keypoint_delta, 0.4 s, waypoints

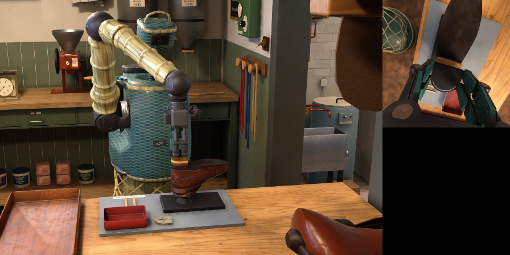R -43 544 1705, 0 100 0, 17 0 -98, 56. Camera 1629, 0 26 96, 100 0 0

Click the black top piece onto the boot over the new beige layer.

R506511502502501488498500510
